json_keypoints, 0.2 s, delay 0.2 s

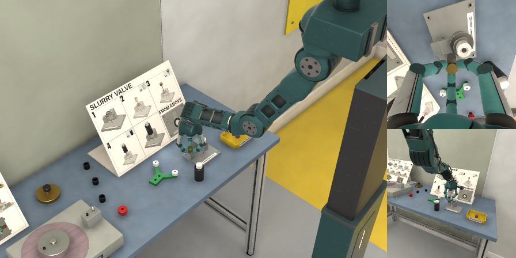R 545 -10 59, 0 0 -100, -67 74 0, 21, tips 0 -19 152, 17 10 152, -16 9 152. Base. Camera -454 1200 1497, 48 -59 -65, -78 -63 0
{"arm": {"points": [544.4, -10.4, 179.5, 558.6, -25.3, 59.5, 530.9, 5.6, 59.5], "thumb": [0.0, -18.5, 151.6], "index": [17.4, 10.0, 151.9], "middle": [-16.0, 9.3, 152.0]}, "base": [0.0, 0.0, 0.000]}

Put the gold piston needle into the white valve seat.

{"arm": {"points": [544.2, -10.3, 205.5, 553.5, -19.6, 85.5, 535.8, 0.1, 85.5], "thumb": [0.0, -11.4, 148.7], "index": [7.1, 4.0, 147.4], "middle": [-5.9, 4.2, 146.9]}, "base": [0.1, 0.0, 0.000]}
